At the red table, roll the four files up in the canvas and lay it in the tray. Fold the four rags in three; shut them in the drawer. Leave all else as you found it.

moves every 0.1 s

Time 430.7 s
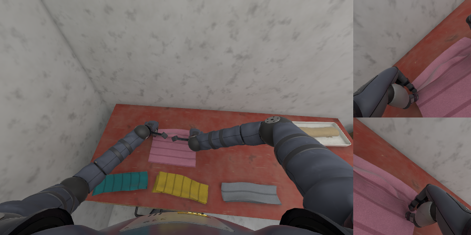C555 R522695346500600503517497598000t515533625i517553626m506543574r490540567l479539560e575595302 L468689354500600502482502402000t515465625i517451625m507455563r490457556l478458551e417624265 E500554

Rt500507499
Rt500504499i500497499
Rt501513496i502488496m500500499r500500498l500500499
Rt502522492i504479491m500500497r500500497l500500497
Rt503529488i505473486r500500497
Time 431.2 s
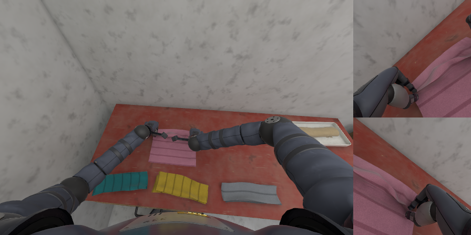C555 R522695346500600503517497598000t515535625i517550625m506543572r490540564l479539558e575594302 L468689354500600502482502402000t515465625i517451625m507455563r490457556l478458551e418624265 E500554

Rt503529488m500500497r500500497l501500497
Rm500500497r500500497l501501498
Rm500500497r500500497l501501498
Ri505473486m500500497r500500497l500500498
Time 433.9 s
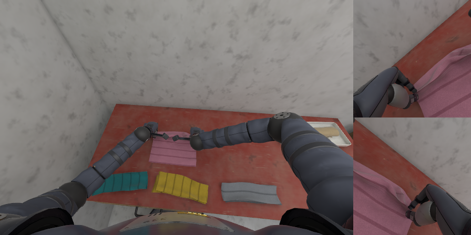C555 R522688343500600502512498599000t515536625i517550625m506545563r490543556l478542551e581590303 L468686350500600503488503401000t514465625i517451625m507455563r490457556l478458551e417625261 E500554

R500490491500499500500e507492502 L499494489500499500500
R499491490501499500500e505494502 L499493489
R499493489e504497500 L498494488
R499494488501500500500e504498499 L499494487501500500500
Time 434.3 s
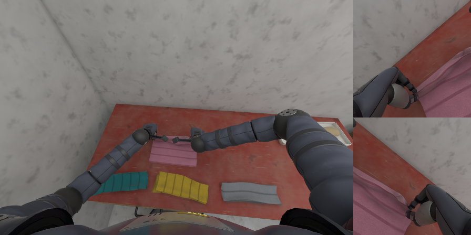C555 R522683339500600502511498599000t515536625i517550625m506545563r490543556l478542551e583587304 L467682345500600503489503401000t514465625i517451625m507455563r490457556l478458551e414625257 E500554

R499495488502500500500 L499494487502500500500
R499497488503500500500 L499496486503500499500
R499498487505500499500 L499497485505500499500
R498499486507500499500 L498499485507500499500
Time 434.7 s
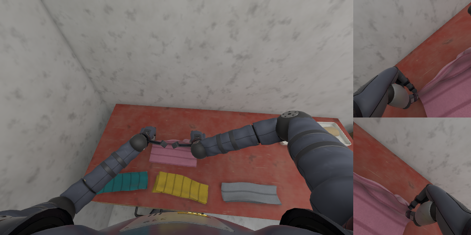C555 R521681334501600507511493599000t515536625i517550625m506545563r490543556l478542551e584589303 L467680339501600508489508401000t514465625i517450625m507455563r490457556l478458551e411626250 E500554

R498501485508500499500 L498500485508500499500
R498502485508500499500 L498502484508500499500
R498502485508500499500e494510496 L498503484509500499500
R498503485509500499500e493511496 L498504485509500499500
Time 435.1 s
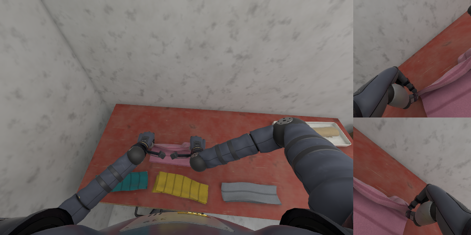C555 R521681328502598519511481598000t515536625i517550625m506545563r490543556l478542551e583593300 L466680333503598520489520403000t514465625i517450625m507455563r490457556l478458551e410626239 E500554

R499505486510500499500 L498505485510499499500e502501472
R499507487511500499500e495521487 L499507485511499499500
R498508488511500499500e497524482 L499509486511500499500
R499509487511500499500e495523483 L499510486511500499500
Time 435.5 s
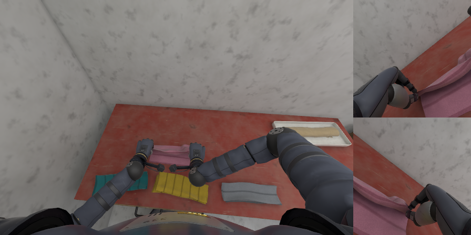C555 R520683322504594535510465593000t515536625i517550625m506545563r490543556l478542551e581602295 L465682327504593535490535407000t514465625i517450625m507455563r490457556l478458551e412627226 E500554

R499509487511500499500e494522482 L499510487511500499500
R499509488510500499500e495522480 L498510488511500499500
R499509489510500499500e496521479 L498510489510500499500e534501469
R499510490509500499500e495519480 L499512488509500500500e525500479
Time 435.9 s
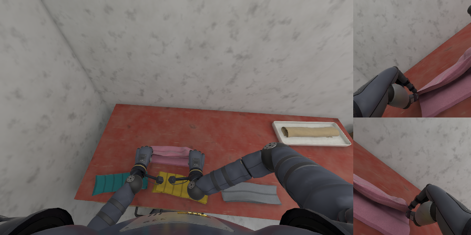C555 R520687318505587549509451587000t515536625i517550625m506545563r490543556l478542551e579611287 L465686322506587549491550414000t514465625i517450625m507455563r490457556l478458551e424628212 E500554

R499510490508500499500e493516483 L499512489508500500500
R499510491508500499500e492514485 L499512491507500499500
R498510491508500499500e492514484 L498511492508500499500
R498509491507500499500e493513484 L498509493508500499500
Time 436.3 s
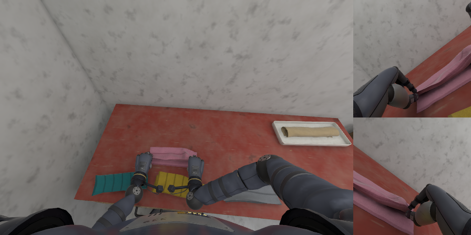C555 R519690314506580559509440580000t515536625i517550625m506545563r490543556l478542551e575618280 L464691318506581559491559420000t514465625i517450625m507455563r490457556l478458551e421627212 E500554

R499507493505500500500e496510486 L499506494507500499500
R500504495503500500500e498506490 L501504496
hold
hold
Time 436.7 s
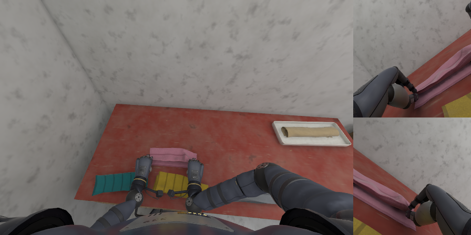C555 R519692312507577563508436577000t515536625i517550625m506545563r490543556l478542551e574621275 L464692317507577564491564424000t514465625i517450625m507455563r490457556l478458551e418627215 E500554

hold
L499501500
hold
hold
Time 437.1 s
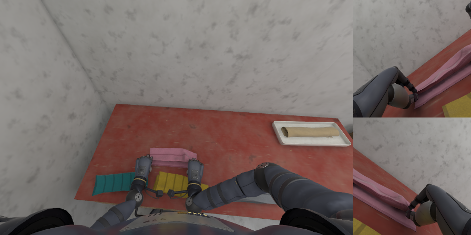C555 R519692312507577563508436577000t515536625i517550625m506545563r490543556l478542551e574621275 L464692317507577564491564424000t514465625i517450625m507455563r490457556l478458551e418627215 E500554

R501501498 L500501498501500500500
R501501497e503503494 L500501497
R500502496e504504491 L499501497
R501501496e503503492 L500501496
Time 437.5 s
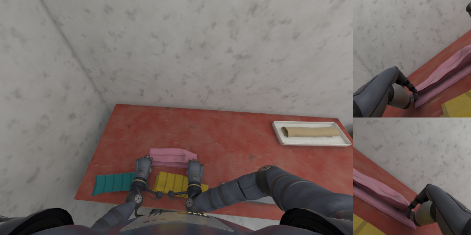C555 R519692311507577563508436577000t515536625i517550625m506545563r490543556l478542551e575621273 L464692315507576564492565424000t514465625i517450625m507455563r490457556l478458551e417627214 E500554

R501501496e502502495 L500501496
R501501497 L500501496
R500501498
R500501499
hold
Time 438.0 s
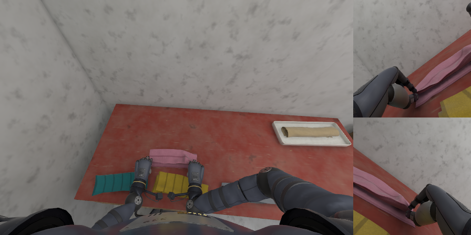C555 R519692310507577563508436577000t515536625i517550625m506545563r490543556l478542551e576622272 L464692314507576564492565424000t514465625i517450625m507455563r490457556l478458551e417626214 E500554

hold
R500500499t502525490i504477488m500500501 L500501499t503477491i504522489m500500501l500500501
Rt501514495i502490495m500499505r500499502l501499503 L500500499t502487496i502509496m500501505r500502504l501501503
R500499499t500500499i499507500m500501507r500498507l501498507 L500499499t501499499i499493500m500502508r500503508l501502507
R500499499t499495500i498511500m500499509r500498509l500498505 L500499499t500504500i498487501m500500506r500502505l501502504
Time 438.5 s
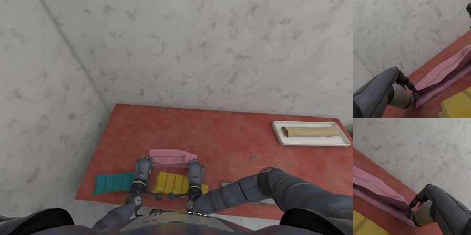C555 R519691309507577563508436577000t516537624i517554625m507545568r490541561l479540556e576622272 L464692314507576564491565424000t515463624i517447625m507457569r490460562l479460555e417626213 E500554

R500499499t499493500i498511500m500499507 L500499498t500506500i497487500m500500506r500500503
R500499499r500500504l500500502 Li498491500m500500502r500500502l500500502e502499495
Rt500498500i499503500 L500500499t500502500i499498500m500500502l500500503
L500500500i500501500m499500502r500500502
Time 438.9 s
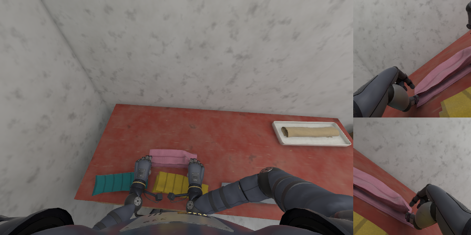C555 R519691309507577563508436577008t515531624i515563625m507544574r490540566l478540558e577622272 L464691313507576564492565424008t515469624i515437626m507456573r490460564l478461558e418626212 E500554

Ri500499500l500500501 Lr500500502
Ll501500501
R500501499t500496500i500504500 Lt500504500i500496500
R499498497t500490500i500510500 L500498497t500510500i500490500
R499494494t500491500e505501494 L500494494
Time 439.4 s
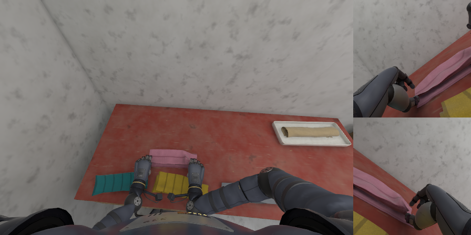C555 R519690308507577563508436577013t515527624i515566625m507544574r490540566l478540559e577622272 L464691313507576564491565424013t515473624i515434626m506456574r490460566l479461560e417626211 E500554

R500490491e509502491 L499490491499500500500
R501487490499500500500e511500494 L499487490
R503483493497500501500e515495501 L499484493496500500500
R505482496494499501500e518490506 L500482497493499500500
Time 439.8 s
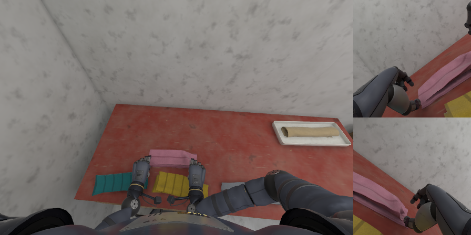C555 R520684305506579561509438578022t515521624i515572625m507544574r490540566l478540559e582621270 L463685309507578562491562422022t515479624i515428626m506456574r490460566l479461560e417623204 E500554

R506484499492499501500 L501483499492499501500
R507486501493500500500 L500486500492499501500e530496478
R507486501493500500500 L499485502494500501500
R507485501492500501500 L499483503494500501500
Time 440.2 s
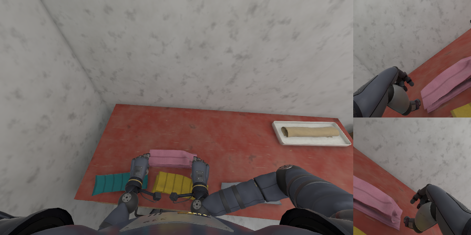C555 R522677304505585552508448585022t515521624i515572625m507544574r490540566l478540559e589616273 L463678309506585553492553416022t515479624i515428626m506456574r490460566l479461560e427621195 E500554

R506484501491499501500 L499483502492500501500
R506484501492499501500 L500485500490500501500
R506485501492500501500 L501487500490500501500
R506488500494500501500e511489506 L501490500493500501500
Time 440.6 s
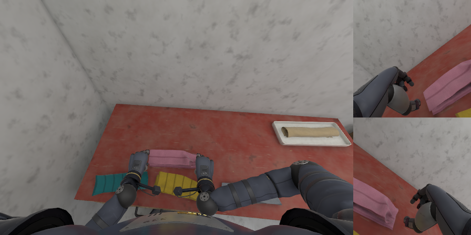C555 R525670304504591541509459591022t515521624i515572625m507544574r490540566l478540559e597611274 L463671309504591541492542409022t515479624i515428626m506456574r490460566l479461560e414621202 E500554

R505492500496500500500 L501493500496500501500
R502496500498500500500 L500496500498500500500
hold
hold
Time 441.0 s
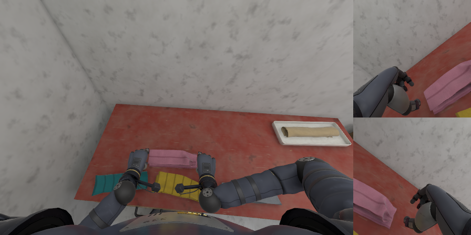C555 R526668304503593537509463592022t515521624i515572625m507544574r490540566l478540559e599609275 L463668309504593538491538408022t515479624i515428626m506456574r490460566l479461560e410621205 E500554

hold
hold
B495500500
B487500500
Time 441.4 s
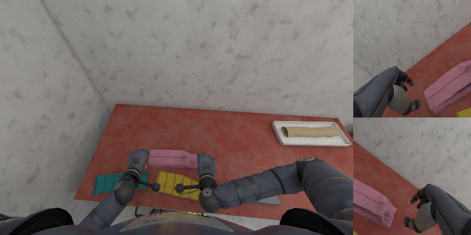C555 R526668304503593537509463592022t515521624i515572625m507544574r490540566l478540559e598609275 L463668309504593538491538408022t515479624i515428626m506456574r490460566l479461560e410620204 E500554

B476500500
L500500496500500500500 B466500500
B457500500
B449500500
